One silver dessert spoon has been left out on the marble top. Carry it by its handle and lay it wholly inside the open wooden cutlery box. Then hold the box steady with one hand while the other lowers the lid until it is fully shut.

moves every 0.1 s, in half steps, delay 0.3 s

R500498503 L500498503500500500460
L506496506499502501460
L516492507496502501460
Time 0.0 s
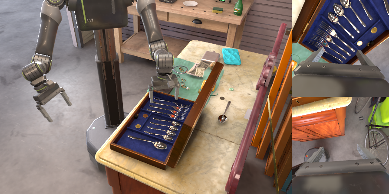C540 R399708473539590482449505414110e358688549 L516709495500600500402500481110e511679564

L533486513494506503500
L551480520493510504460
L565472528490512504460
L578464535487514504460
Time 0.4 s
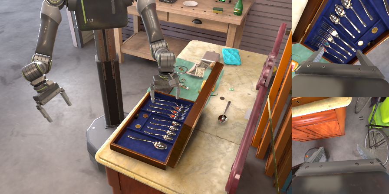C540 R398708473540590482449505414110e358688549 L519707496499600498401498484093e515679566

L582460539487516504464
L581458541489516506500
L581458541489514506500
L581458538487514504500
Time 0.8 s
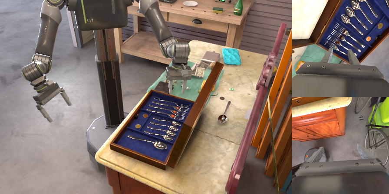C540 R399708473539590482449505414110e358688549 L536700503495599489400494495035e531678574

L581458529484516504500
L584456521482516504500
L586456512479516504500
L586458504475516503500
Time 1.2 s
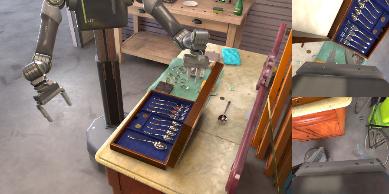C540 R399708473539590482449505414110e358688549 L554691510489597480401491507028e549671586

L586456495472516503500
L586456493469516503500
L585454491467514502500
L583452493466514500500
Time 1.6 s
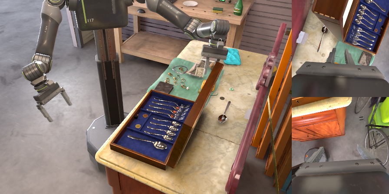C540 R399708473539590482449505414110e358688549 L574681511483592464403490522028e561660595

L575454495467512502500
L564462498472510500500
L545470500479506499500
L525480503486504497500
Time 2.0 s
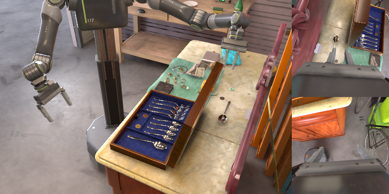C540 R399708473539590482449505414110e358688549 L593672509476580445406495534028e567650598

L511490503493502499500
L500494503
hold
hold
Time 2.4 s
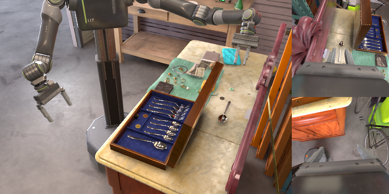C540 R399708473539590482449505414110e358688549 L601668509474573437408500538028e568646597

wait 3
L493496504
L492496506
L494496506
hold
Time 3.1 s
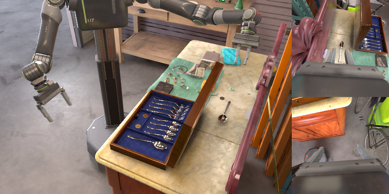C540 R399708473539590482449505414110e358688549 L601667509474573437407500538028e568646598

hold
hold
R497502503 L494500503
R497510503e504510496 L494508503e497512492
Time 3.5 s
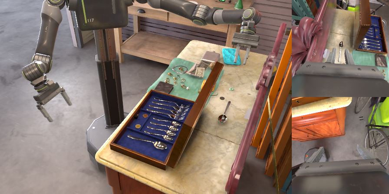C540 R399708473539590482449505414110e358688549 L600667509474573437407500538028e568646598

R497522503e504522496 L496522504e497524492
R499532501e506532494 L497532503e496534490
R499542501e506538497 L497540503e496540490
R499552501e506542500 L496550501e496546493
R497550503e506540500 L496548501e496544493
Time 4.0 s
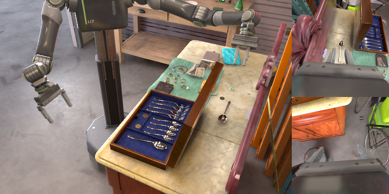C540 R399712474539590482449505414110e359693549 L600671509474573437407500538028e568651598

R497538503e504536496 L496536504e497538492
R496534501e503536494 L496532504e497536492
R496536501e503536494 L496534504e496538490
R497540503e504538496 L497538503e496540490
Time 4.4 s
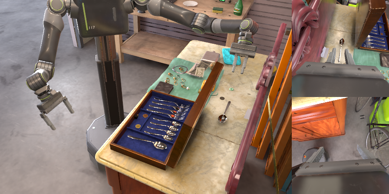C540 R399723474539590482449505414110e359702549 L600682509474573437407500538028e568661598

R499540501e504538496 L497540503e496540490
R499540501e504538496 L496538501e496540490
R497538503e504538496 L496538501e497540492
R497538503e504538496 L496536504e497540492
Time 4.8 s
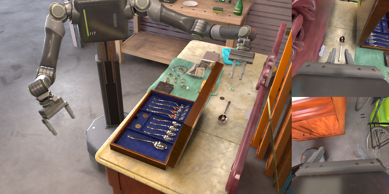C540 R399732474539590482449505414110e359711549 L600691509474573437407500538028e568670598

R497538503e504538496 L496536504e497540492
R497538503e504538496 L497538503e497540492
R499538501e504538496 L497538503e496540490
R499540501e504538496 L497538503e497540492
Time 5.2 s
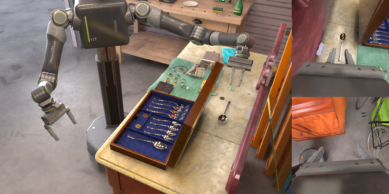C540 R399741474539590482449505414110e359721549 L600700509474573437407500538028e568679598

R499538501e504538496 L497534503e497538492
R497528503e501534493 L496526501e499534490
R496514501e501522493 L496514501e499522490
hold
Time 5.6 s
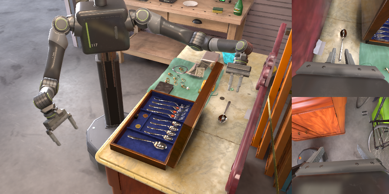C540 R399750474539590482449505414110e359730549 L600709509474573437407500538028e568688598

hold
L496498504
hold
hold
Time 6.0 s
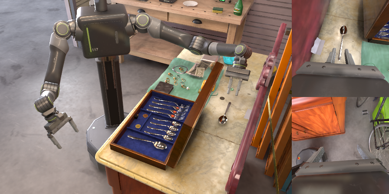C540 R399753473539590482449505414110e358733548 L600712509474573437407500538028e568691598

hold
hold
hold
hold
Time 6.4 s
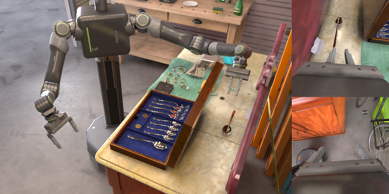C540 R399753473539590482449505414110e358733548 L600712509474573437407500538028e568691598

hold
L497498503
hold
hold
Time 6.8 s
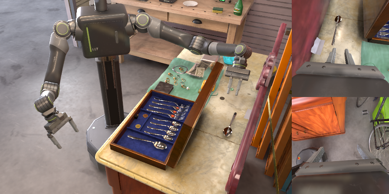C540 R399753473539590482449505414110e358733548 L600712509474573437407500538028e568691598

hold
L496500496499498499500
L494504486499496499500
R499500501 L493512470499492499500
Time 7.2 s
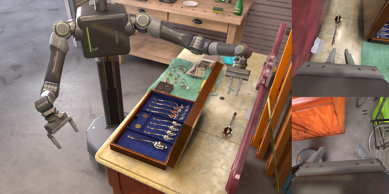C540 R399753473539590482449505414110e358733548 L600712509474573437407500538028e568691598

L491516455496488499500
L490522442494484497500
L490524436496482496500
L488524438496484496500
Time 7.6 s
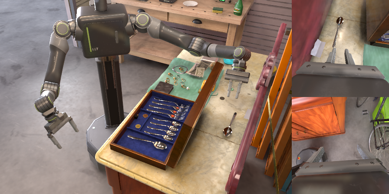C540 R399753473539590482449505414110e359733548 L599715502478572434405501532028e566693593

L490524442496484496500
L493524453497486497500
L493522468497492497500
L493522482499496499500
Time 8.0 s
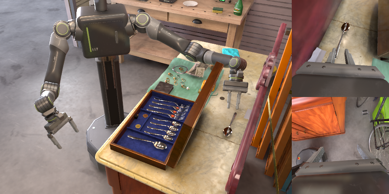C540 R399753473539590482449505414110e359733548 L598721488489571430402504520028e560695584

L496522490
L496518496
L496514499
L494510500
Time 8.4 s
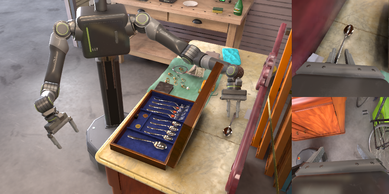C540 R399753473539590482449505414110e359733548 L597727482492570429401505516028e556695578

L494512500
R500500500
hold
hold
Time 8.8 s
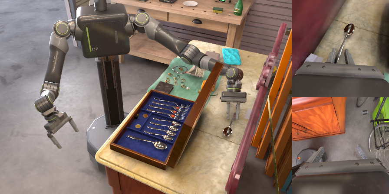C540 R399753474539590482449505414110e359733548 L597728481492569428401505516028e555694577

hold
L497506500
L497502500501498499496
hold
L494502500500500500500
hold
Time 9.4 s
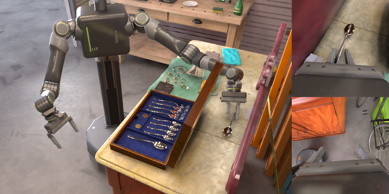C540 R399753474539590482449505414110e359733548 L597728481492570429401505516028e555694577

L497502500499500499496
R499500501
L497502500500500500496
hold
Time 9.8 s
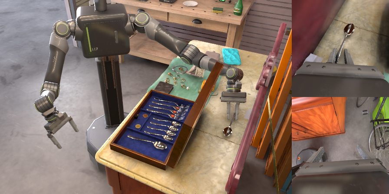C540 R399753474539590482449505414110e359733548 L597728481492570429401505516021e555694577

L497502500499498499496
hold
L497502503500500500497
hold
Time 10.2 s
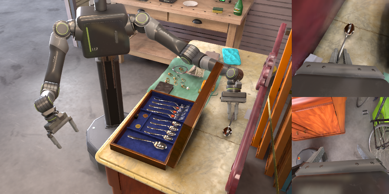C540 R399753474539590482449505414110e359733548 L597728481492570429401505516014e555694577

L497500503500500500497
hold
hold
L497496506
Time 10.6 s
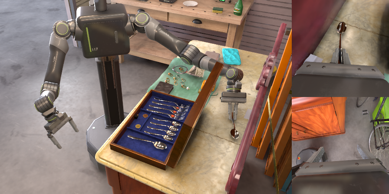C540 R399753474539590482449505414110e359733548 L597728481492570429401505516010e555694577

L496490507
L497480511
L496466516
L497454523
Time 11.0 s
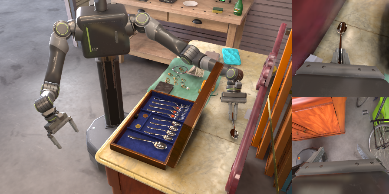C540 R399753473539590482449505414110e359733548 L597728481492570429401505516009e555695578

L500446528
L499446530
L500450531
L499462524
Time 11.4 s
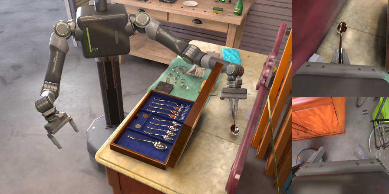C540 R399753474539590482449505414110e358733549 L598721484492570429401505516009e559695582

L497474517
L496488510
hold
hold
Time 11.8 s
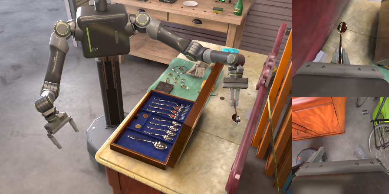C540 R399753474539590482449505414110e358733548 L598712489492570429401505516009e562694587

hold
L496496501
L496490504499498499500
L493480507500496497500
L490462513500492494500
L486438517500486492500
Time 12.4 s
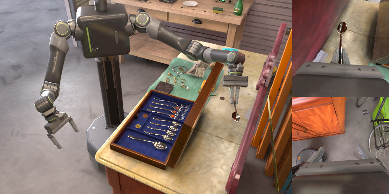C540 R399753474539590482449505414110e358733548 L598711490492570429401505516009e562694587

L483420526499482487500
L478408531497478486500
L473402535497474486500
L475400537494472486500
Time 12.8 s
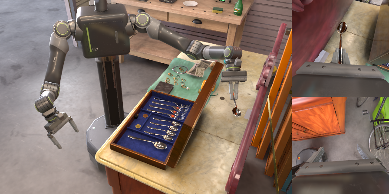C540 R399753474539590482449505414110e358733548 L596701492502570429401511507009e565693592

L475400537494472486500
L473402535493470487500
L469404531490468487500
L465408524489468486500
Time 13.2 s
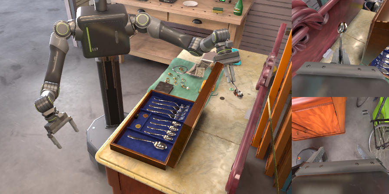C540 R399753474539590482449505414110e358733548 L591680500525566429403522487009e567689594

L453416513486470489500
L438428500483472492500
L425442485484478493500
L412458472483484494500
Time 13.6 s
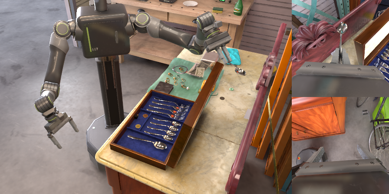C540 R399753474539590482449505414110e359733548 L585659506548557433412529462009e563685585

L404476464483488497500
L404490461484492501500
L404502458487494504500
L406512458489496506500
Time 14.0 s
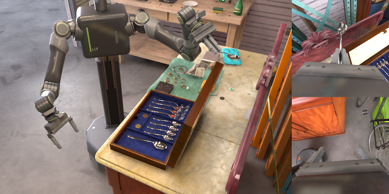C540 R399753473539590482449505414110e359733548 L568648502560546435421526445009e546688565

L408520457490496507500
L411530457490496510500
L411538457493496513500
L415544455494494514500
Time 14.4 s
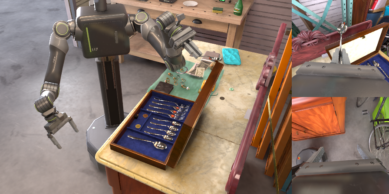C540 R399753473539590482449505414110e359733549 L546649492562542434422518439009e524693552

L422548454496494516500
L428554451497494517500
L432558449499492516500
L436562448499490516500
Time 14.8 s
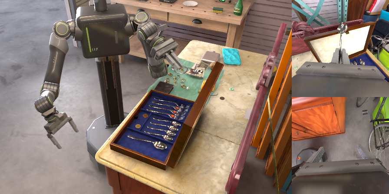C540 R399753473539590482449505414110e358733549 L527659481560545434424507435009e503699548

L440566447499492518500
L445568445499492518500
L449570446499492518500
L452572446497492517500
